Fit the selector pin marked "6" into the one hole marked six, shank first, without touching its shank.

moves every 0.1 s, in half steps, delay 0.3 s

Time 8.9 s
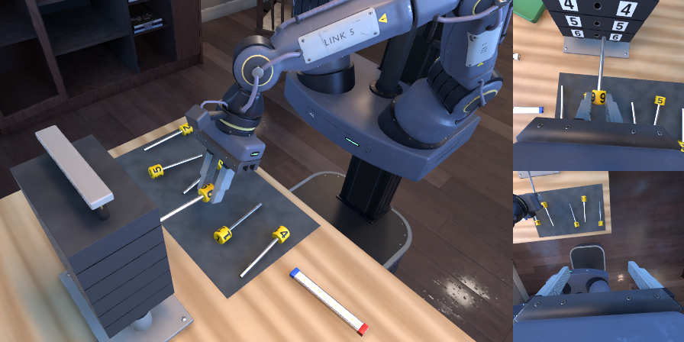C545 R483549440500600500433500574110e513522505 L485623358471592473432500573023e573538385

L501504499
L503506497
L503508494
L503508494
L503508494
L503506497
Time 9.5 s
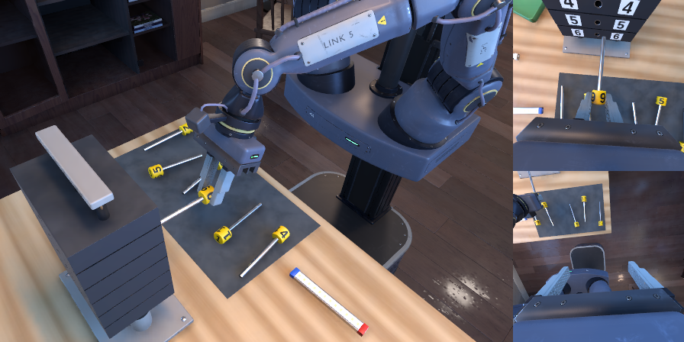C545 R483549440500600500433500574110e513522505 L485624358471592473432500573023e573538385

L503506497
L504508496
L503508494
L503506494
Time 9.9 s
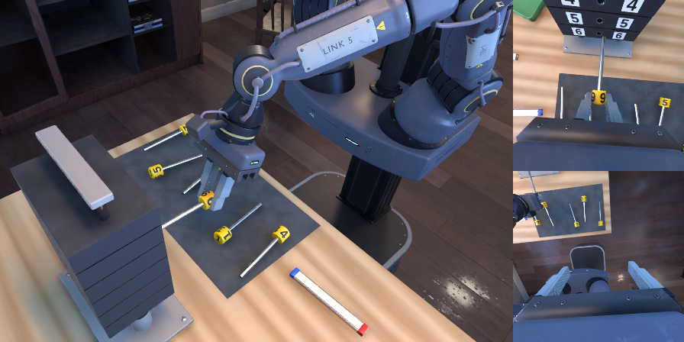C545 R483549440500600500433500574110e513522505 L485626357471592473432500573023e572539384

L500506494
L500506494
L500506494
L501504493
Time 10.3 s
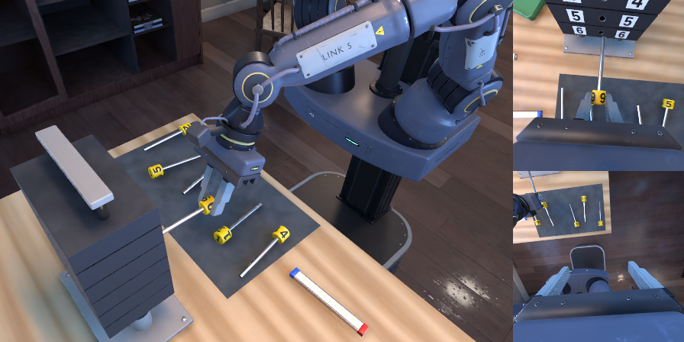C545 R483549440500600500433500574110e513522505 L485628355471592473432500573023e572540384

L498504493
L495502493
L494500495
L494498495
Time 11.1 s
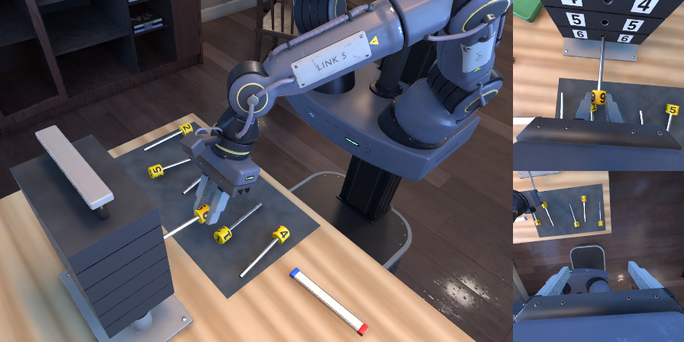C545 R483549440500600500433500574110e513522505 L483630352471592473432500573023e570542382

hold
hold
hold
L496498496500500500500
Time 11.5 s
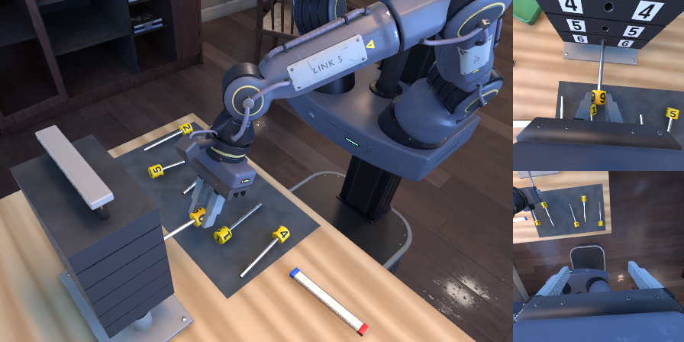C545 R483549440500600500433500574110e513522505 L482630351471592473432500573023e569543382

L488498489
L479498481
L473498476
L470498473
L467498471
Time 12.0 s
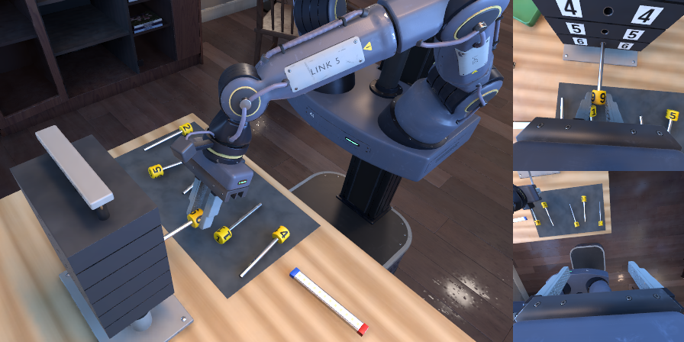C545 R483549440500600500433500574110e513522505 L480630349472592474432500573023e567546381

L466498469
L467498471
L470498473
L476496479
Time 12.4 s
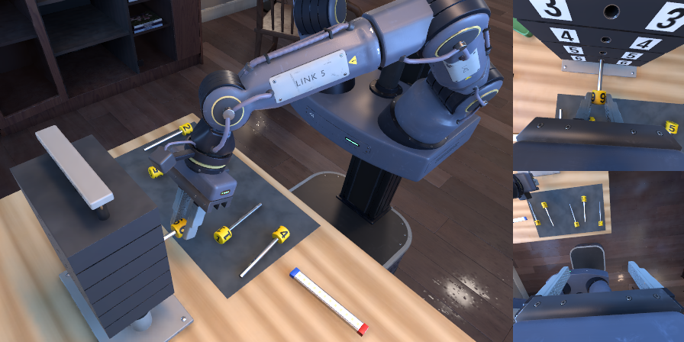C545 R483549440500600500433500574110e513522505 L473630343472592474432500573023e561553379

L482496484
L485498487
L490498491
L493496493
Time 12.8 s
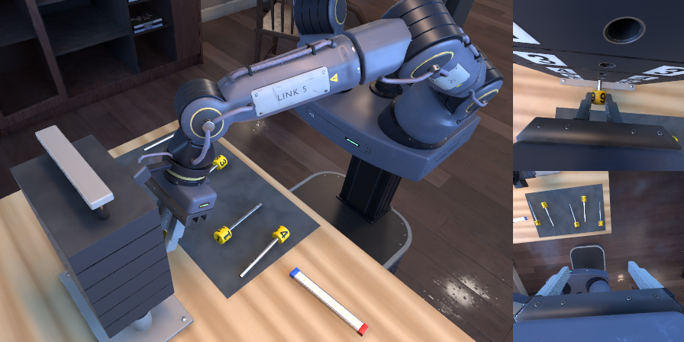C545 R483549440500600500433500574110e513522505 L468630337472592474432500573023e556559378

L496496496
hold
hold
hold
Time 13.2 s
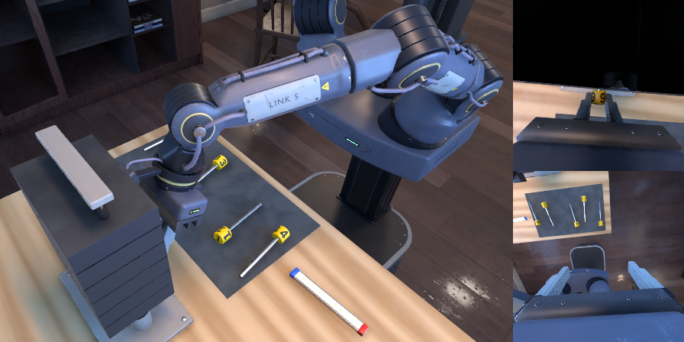C545 R483549440500600500433500574110e513522505 L465630335472592474432500573023e554562378

L500498500500500500523
L499498501500500500527
hold
hold
hold
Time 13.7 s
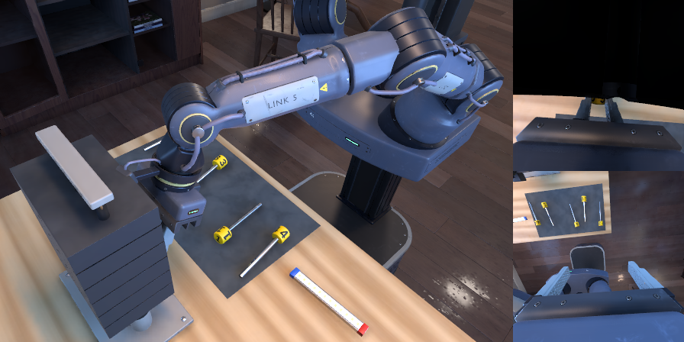C545 R483549440500600500433500574110e513522505 L465630335472592474431500573023e554563378

L504498501
hold
L506498503500500500507
L515498510
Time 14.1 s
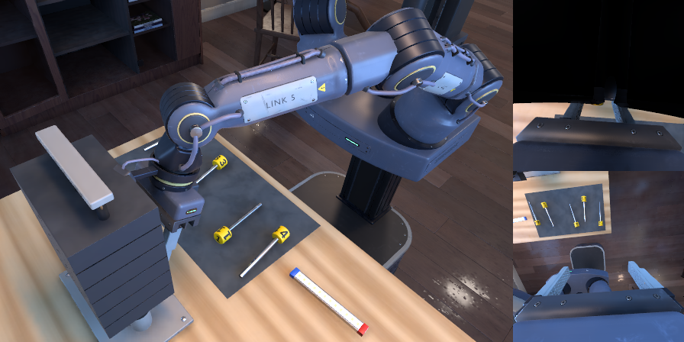C545 R483549440500600500433500574110e513522505 L465630335472592474432500573050e554563378

L528496522500500500524
L545486540
L557478553500500500517
L561466557
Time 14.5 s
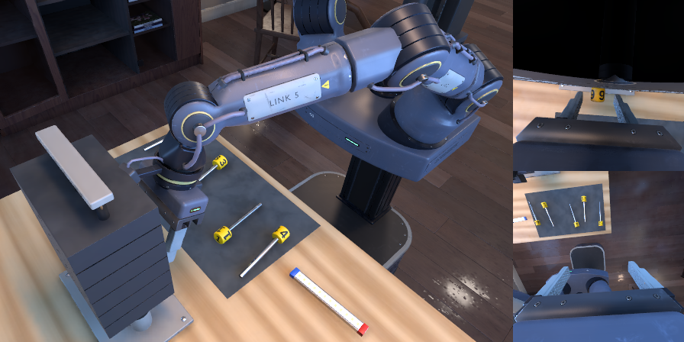C545 R483549440500600500433500574110e513522505 L468630338472592474432500573071e557559378

L560460556e556438515
L548458545
L536464532
L524474521
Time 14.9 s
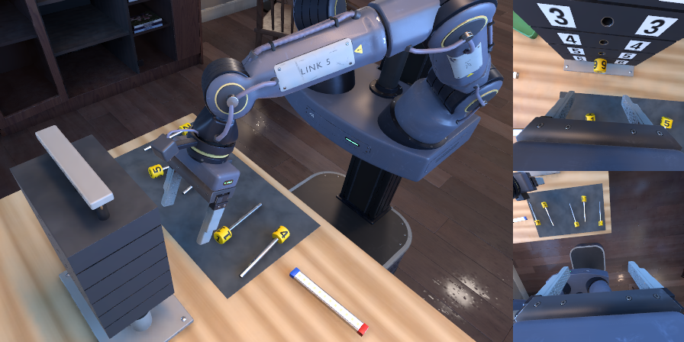C545 R483549440500600500433500574110e513522505 L479623349472592473432500573088e568544382

L516482515
L509488508
L504494504
hold
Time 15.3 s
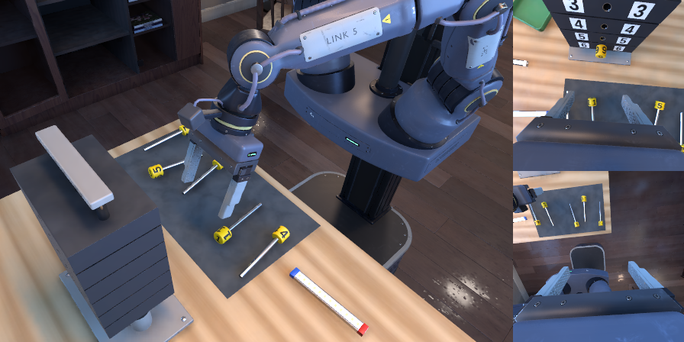C545 R483549440500600500433500574110e513522505 L485618354472592474432500573088e574538384

hold
hold
hold
hold
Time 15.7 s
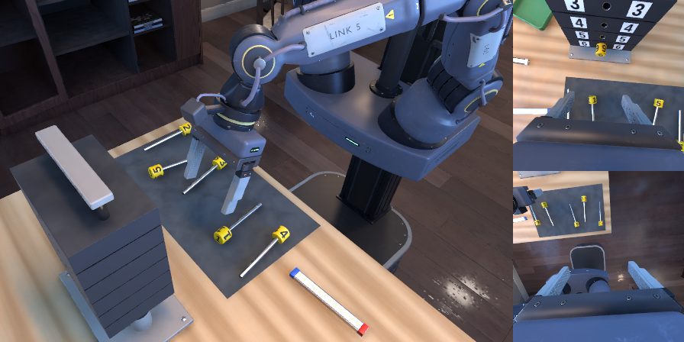C545 R483549440500600500433500574110e513522505 L485617354472592474432500573088e575538384

hold
hold
hold
hold
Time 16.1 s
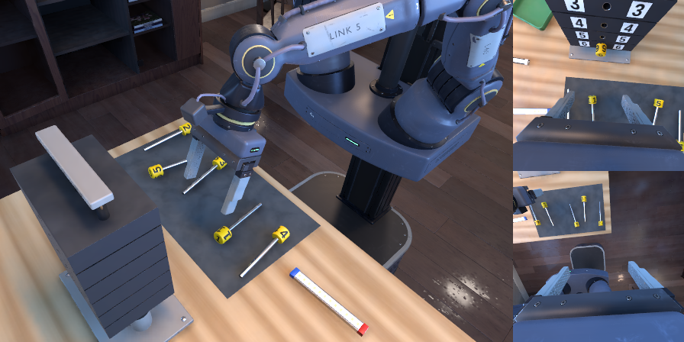C545 R483549440500600500433500574110e513522505 L485617354472592474432500573088e575538384

hold
hold
hold
hold
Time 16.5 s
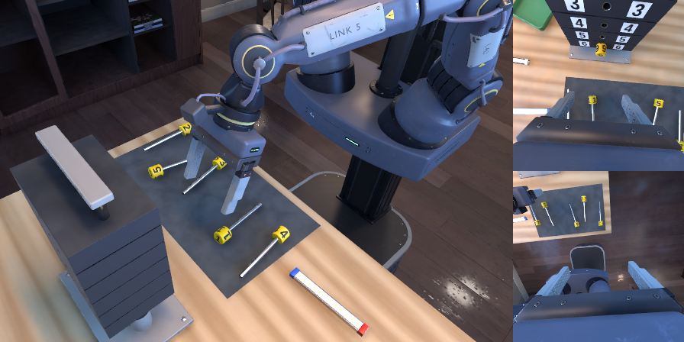C545 R483549440500600500433500574110e513522505 L485617354472592474432500573088e575538384

done
